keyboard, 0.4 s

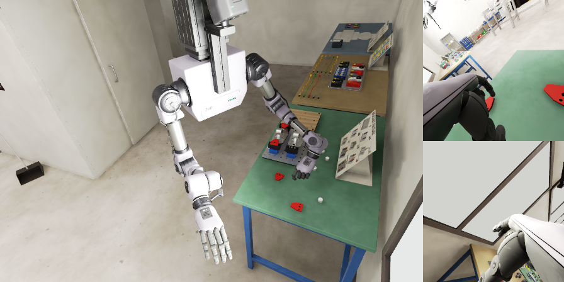R -73 747 422, 9 84 -54, 36 -53 -77, 96, tips 15 -12 123, 26 105 124, 5 106 125, -16 106 122, -40 102 103. L 369 1060 990, -2 100 1, 79 1 62, 39, tips 15 -10 116, 24 -83 117, 5 -44 74, -11 -40 66, -27 -38 60. Base. Camera 1152, -8 60 80, 99 13 0

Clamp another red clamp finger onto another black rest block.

L> a20 f17 s69 q15 l1
